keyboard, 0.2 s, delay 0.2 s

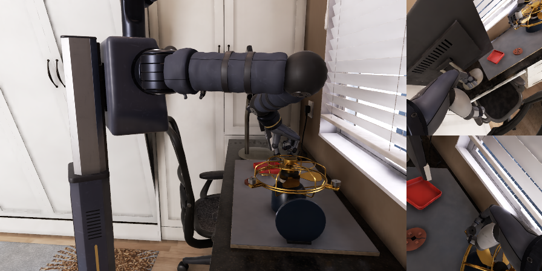R 274 311 957, 0 100 1, 95 0 32, 10, tips 15 30 124, 15 64 125, 7 45 62, -10 43 56, -22 42 51. L -49 129 1359, 0 100 0, -100 0 8, 56, tips 15 -11 125, 24 -82 125, 6 -82 125, -10 -40 66, -22 -39 59. Base. Camera 454, 0 23 97, 100 2 0

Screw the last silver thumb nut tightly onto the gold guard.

R> e23 x10 thumb 0 4 -2 index 0 -4 -2
